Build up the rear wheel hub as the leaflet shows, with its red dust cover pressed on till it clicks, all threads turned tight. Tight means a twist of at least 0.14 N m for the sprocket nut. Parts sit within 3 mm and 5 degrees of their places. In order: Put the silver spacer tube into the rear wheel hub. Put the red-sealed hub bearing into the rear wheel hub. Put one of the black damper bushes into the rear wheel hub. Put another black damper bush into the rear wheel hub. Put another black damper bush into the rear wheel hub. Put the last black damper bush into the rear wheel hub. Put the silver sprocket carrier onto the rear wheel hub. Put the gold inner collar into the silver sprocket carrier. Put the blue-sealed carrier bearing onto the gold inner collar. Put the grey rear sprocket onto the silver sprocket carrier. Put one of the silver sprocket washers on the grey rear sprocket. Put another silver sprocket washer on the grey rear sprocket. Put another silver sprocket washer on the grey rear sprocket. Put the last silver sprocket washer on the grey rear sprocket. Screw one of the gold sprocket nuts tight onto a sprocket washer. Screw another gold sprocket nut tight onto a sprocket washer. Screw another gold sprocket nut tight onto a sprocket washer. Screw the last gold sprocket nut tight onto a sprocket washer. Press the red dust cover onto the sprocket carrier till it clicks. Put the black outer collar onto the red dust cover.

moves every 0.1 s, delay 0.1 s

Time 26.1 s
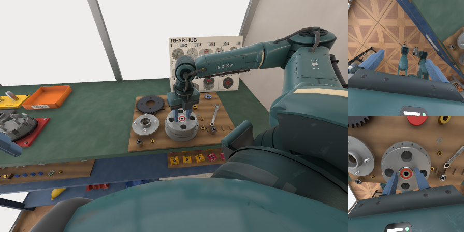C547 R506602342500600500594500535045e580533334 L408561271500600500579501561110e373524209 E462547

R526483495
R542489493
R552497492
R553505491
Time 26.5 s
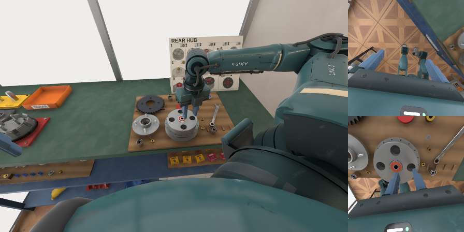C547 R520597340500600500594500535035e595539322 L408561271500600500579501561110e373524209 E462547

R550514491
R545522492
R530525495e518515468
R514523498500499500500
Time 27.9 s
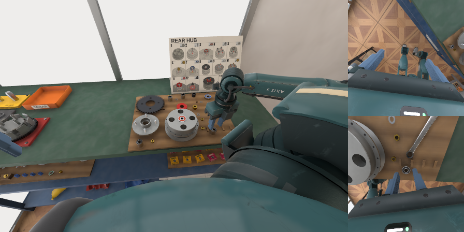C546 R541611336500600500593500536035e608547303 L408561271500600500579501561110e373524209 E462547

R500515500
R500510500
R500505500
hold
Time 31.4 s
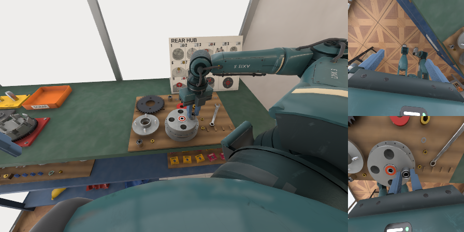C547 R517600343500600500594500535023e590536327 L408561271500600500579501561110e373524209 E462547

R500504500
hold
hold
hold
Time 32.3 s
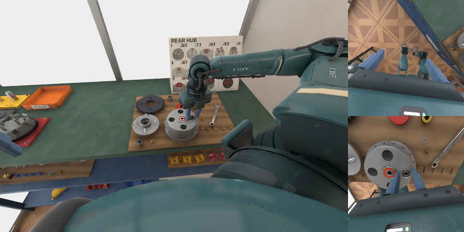C547 R517602343500600500594500535033e590537328 L408561271500600500579501561110e373524209 E462547

hold
R497493499
R491486496500500500503
R475486490
R460490484
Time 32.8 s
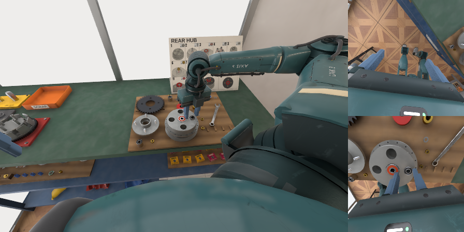C546 R512598342500600501594500535036e586534331 L408561271499600500579501561110e373524209 E462547

R452496480e454482527
R451500479e449482524
R450503478
R451505479
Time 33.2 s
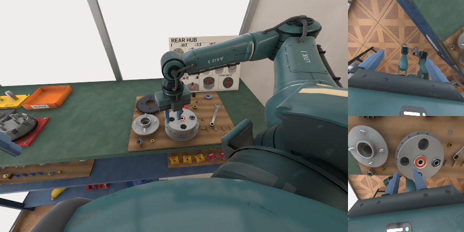C546 R492597333501600501594499535036e564527341 L408560271500600499579501561110e373523209 E462547

R451507479
R450509480
R452513481500499501500
R457516482e449504501
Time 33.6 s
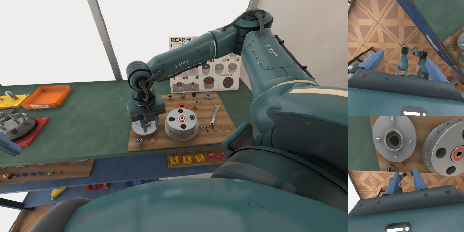C546 R471601325501600500594499535036e540527345 L408560271499600500579501561110e373523209 E462547

R472518488e464506499
R485517494e480506499
R496512498
hold
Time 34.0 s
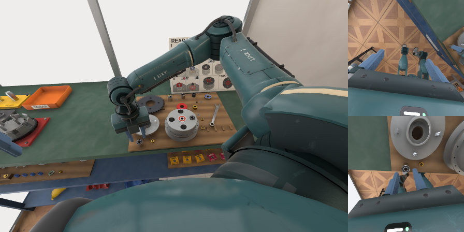C547 R463608321500600501593500536036e529529345 L408561271500600499579501561110e373524209 E462547

hold
hold
hold
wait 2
R500505501
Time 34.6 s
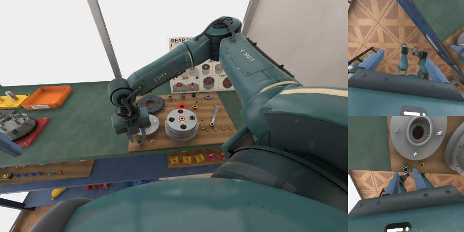C546 R463608321500600501593500536036e530529345 L408561271500600500579501561110e373524209 E462547

R499511501
R499516501
R500516500
R501511500
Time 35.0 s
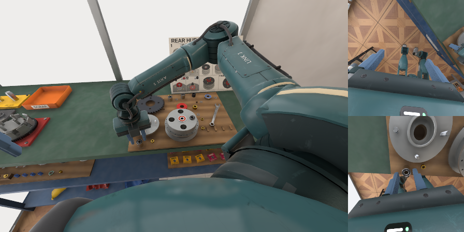C547 R463614321500600500593500536036e528532345 L408561271500600500579501561110e373524209 E462547

hold
R500501500
R500501500499500500464
hold
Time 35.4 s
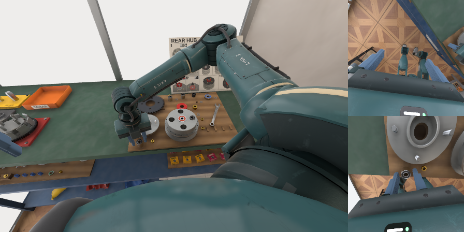C546 R463615322500600500593500536032e528533345 L408561271500600500579501561110e373524209 E462547

R500500500500500500500
hold
hold
hold
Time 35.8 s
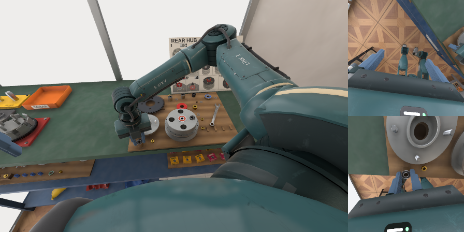C546 R463615322500600500593500536024e528533345 L408561271500600500579501561110e373524209 E462547

R500488501
R503475502
R511463507
R521459513
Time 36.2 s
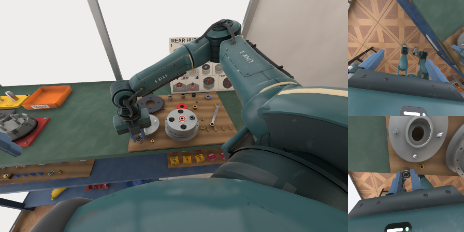C546 R465606323500600500593500536024e533529345 L408561271500600500579501561110e373524209 E462547

R531462520
R538470523
R543480526e551494493
R544488528500501499500
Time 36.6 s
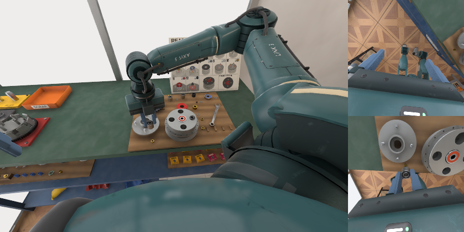C547 R480593332499600500593501536024e553525344 L408561271500600500579501561110e373524209 E462547

R543499527
R538508523
R525513515
R510513506
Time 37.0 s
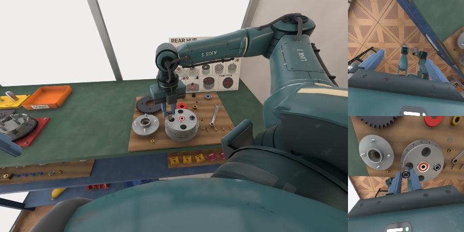C547 R495595341500600500594500535024e569529339 L408561271500600500579501561110e373524208 E462547

R501508501
hold
hold
R500500500
hold
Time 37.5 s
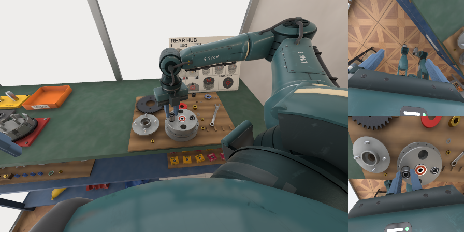C547 R496597341500600500594500535024e569529340 L408561271500600500579501561110e373524209 E462547

hold
hold
R499501501
R499502501
R499502501
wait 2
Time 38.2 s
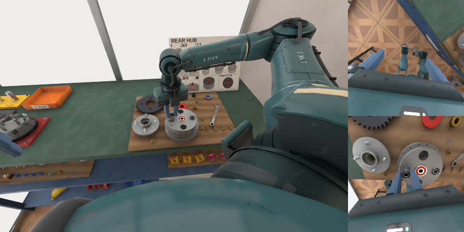C547 R495598342500600500594500535024e569530340 L408561271500600500579501561110e373524209 E462547

hold
R500500499
hold
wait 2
R500503500
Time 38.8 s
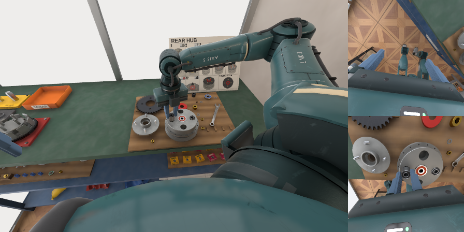C547 R495598342500600500594500535024e569530340 L408561271500600500579501561110e373524209 E462547

R500507500
R500510500
R500511500
R500508500
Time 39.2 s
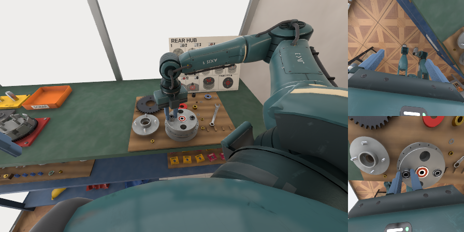C547 R495601342500600500594500535024e568531340 L408561271500600500579501561110e373524209 E462547

R500504500
hold
hold
hold
R500500500500500500510
